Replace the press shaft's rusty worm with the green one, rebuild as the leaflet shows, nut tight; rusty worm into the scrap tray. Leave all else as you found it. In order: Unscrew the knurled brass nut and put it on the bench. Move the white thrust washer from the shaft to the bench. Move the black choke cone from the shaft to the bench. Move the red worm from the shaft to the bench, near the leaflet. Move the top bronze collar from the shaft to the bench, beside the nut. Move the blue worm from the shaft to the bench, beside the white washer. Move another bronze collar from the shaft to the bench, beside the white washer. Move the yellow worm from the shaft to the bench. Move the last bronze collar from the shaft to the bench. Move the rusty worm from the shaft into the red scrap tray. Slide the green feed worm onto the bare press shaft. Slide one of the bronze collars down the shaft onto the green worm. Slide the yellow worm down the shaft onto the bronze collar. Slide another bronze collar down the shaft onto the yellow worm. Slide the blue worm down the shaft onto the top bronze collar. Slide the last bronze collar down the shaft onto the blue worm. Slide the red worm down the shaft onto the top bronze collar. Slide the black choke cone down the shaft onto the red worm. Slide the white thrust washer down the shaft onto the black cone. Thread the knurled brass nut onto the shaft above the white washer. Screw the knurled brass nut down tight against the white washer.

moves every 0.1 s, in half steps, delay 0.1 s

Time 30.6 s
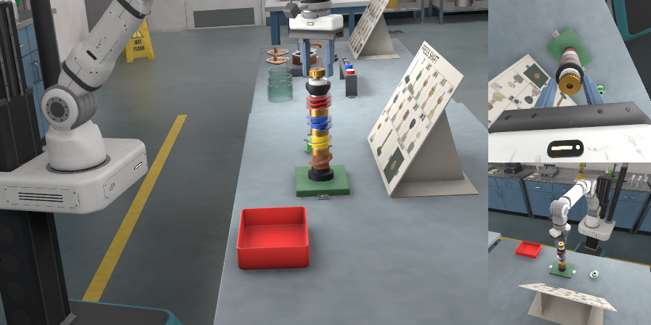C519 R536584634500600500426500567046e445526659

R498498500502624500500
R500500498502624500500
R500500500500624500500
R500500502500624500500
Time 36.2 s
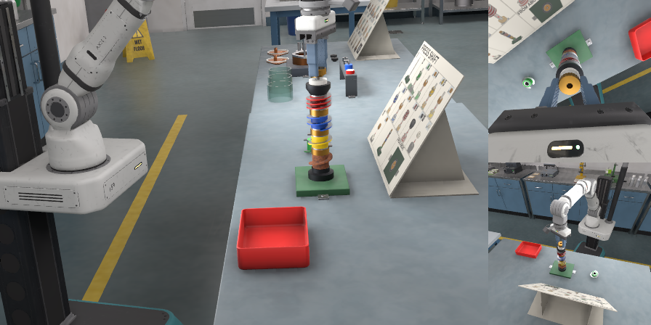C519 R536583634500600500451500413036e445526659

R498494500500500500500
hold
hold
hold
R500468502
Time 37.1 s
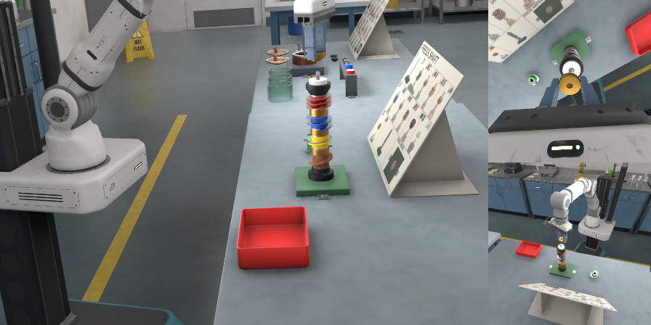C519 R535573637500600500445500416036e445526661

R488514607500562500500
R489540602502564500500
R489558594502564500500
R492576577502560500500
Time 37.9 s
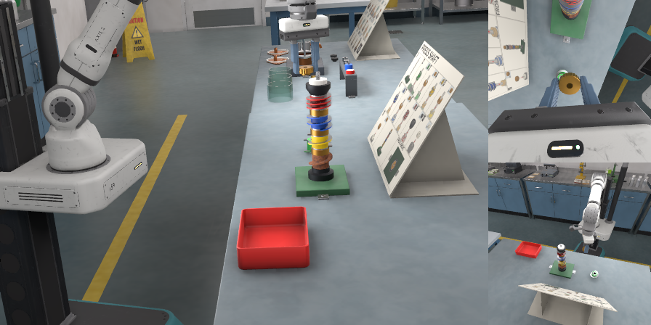C519 R531592671500600499402500482036e439519675

R499612504502526500500
R500612500500524500500
R500612500500522500500
R500612502500522500500
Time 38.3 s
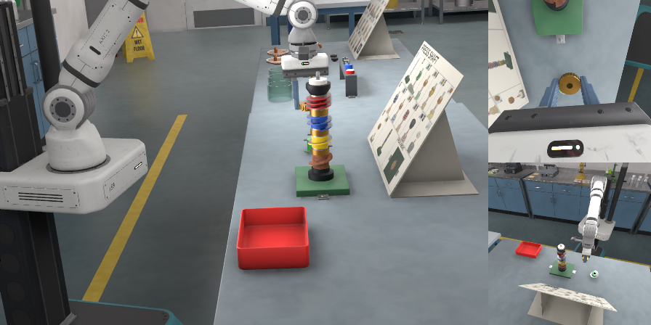C519 R531616673500600500400500502036e444523675

R500608500500522498500
R498596500500520498500
R500580500500516500500
R500556500
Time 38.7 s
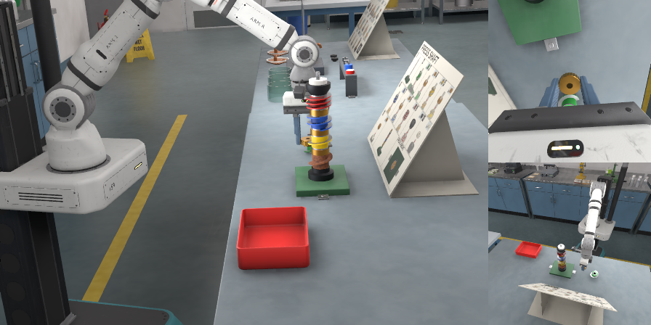C519 R531638673500600500402500518036e452529675

R500538500
R498516500
R498504500
hold
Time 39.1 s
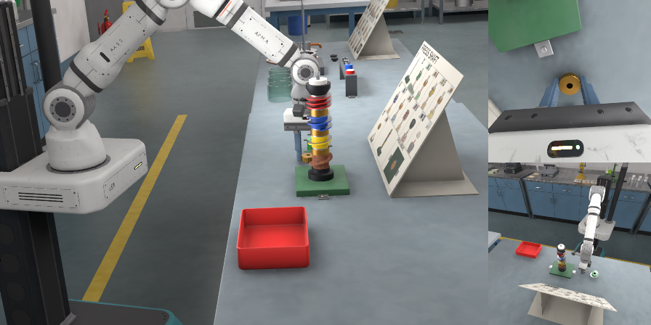C519 R531647673500600500402500521036e455533675

hold
R500502500500500500526
hold
hold
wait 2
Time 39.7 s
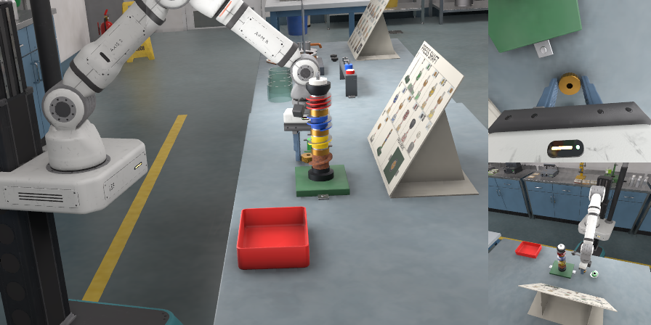C519 R531647673500600500402500521046e456533675

hold
hold
hold
R500480498
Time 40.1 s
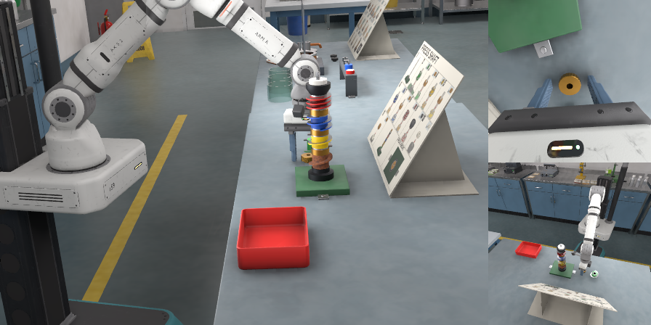C519 R531647673500600500402500521062e456533675

R499448496498498500500
R496420491490492500500
R494408481480484502500
R492410473472478504500
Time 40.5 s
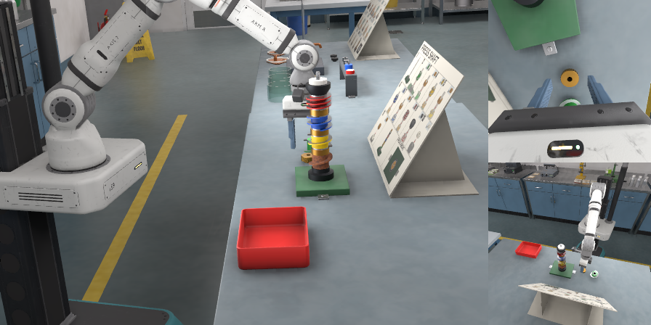C519 R531636671500600495402501517062e452529675

R493420467470476504500
R493428467468476503500
R493432469468474503500
R493430469467474501500
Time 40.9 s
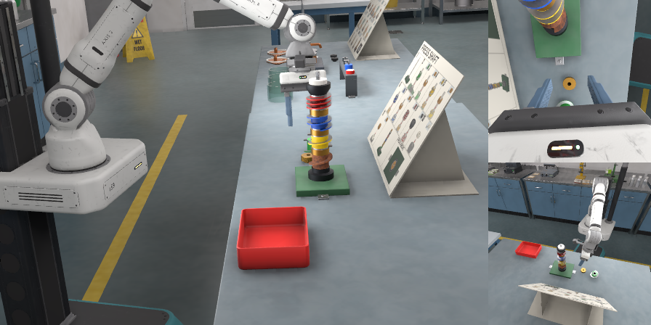C519 R529620665501597474400501500062e445523678

R495430466469474498500
R495430468469474496500
R496430470468474494500
R496430470468476492500
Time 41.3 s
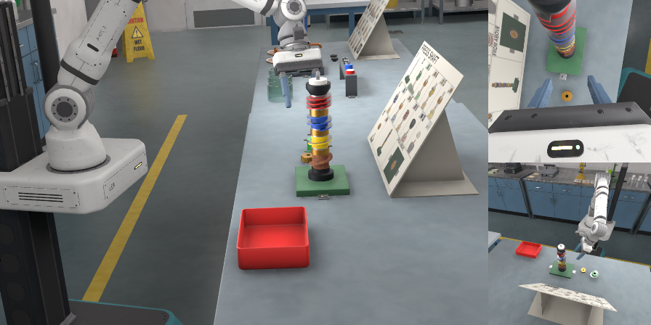C519 R528605658509589454402500481062e438518680

R496430470468476492500
R500430469469474490500
R501430467471474490500
R510440451473476489500
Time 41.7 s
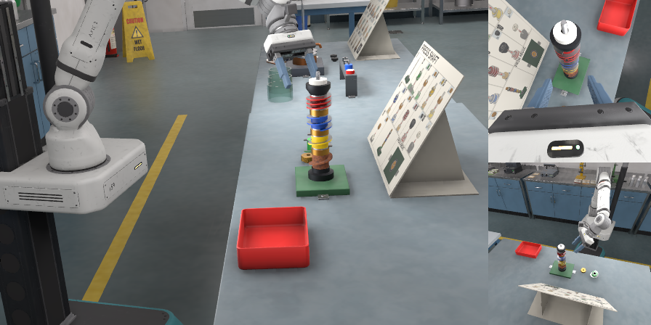C519 R528591652524576439407501463062e428512681

R524458428476480491500
R536484417484486493500
R537504423493494495500
R527512445
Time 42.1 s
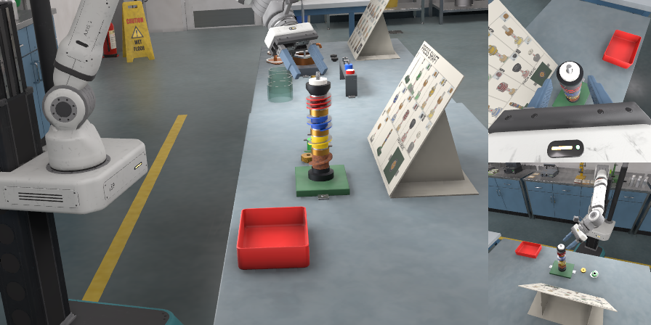C519 R533584637536565433412500452062e425510678

R515510472
hold
hold
hold
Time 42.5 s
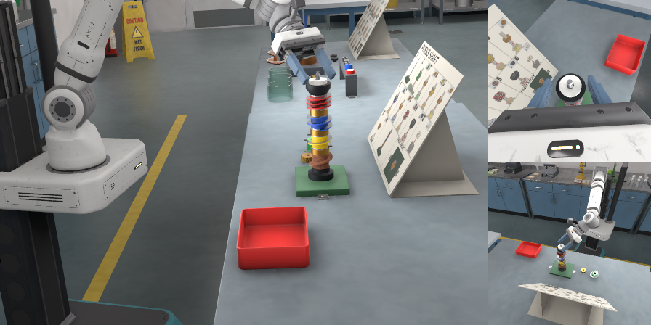C519 R536586632537565433412500452062e428512676

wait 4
R498500500498500500465
hold
R500500502500500500500
hold
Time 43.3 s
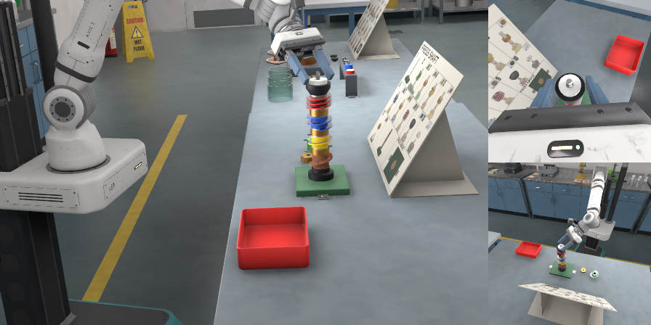C519 R536586632537564433412500452056e428512676

R500500500
hold
R500484498
R500454498
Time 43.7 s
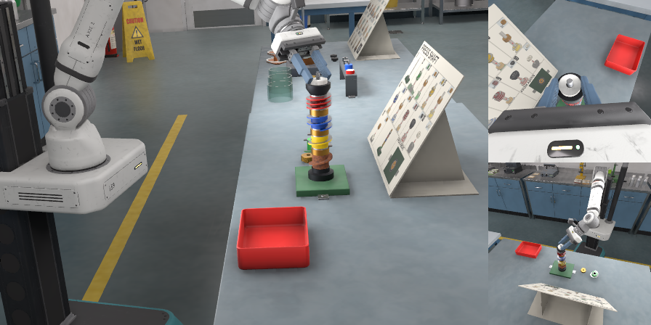C519 R536586633537564433412500452039e428512676

R500420498
R497398496
R480412484
R453446461
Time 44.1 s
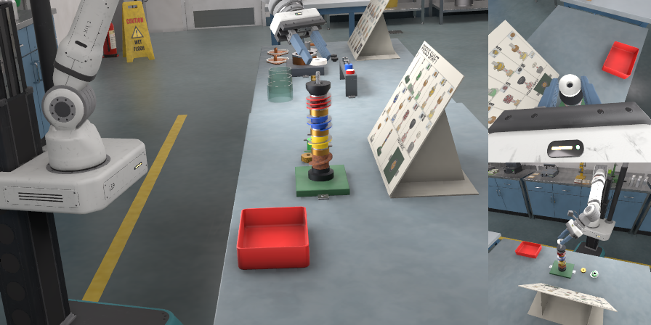C519 R536572632537565433412500452039e424510676

R430486441500502500500
R421516435
R419536435500504500500
R419544435
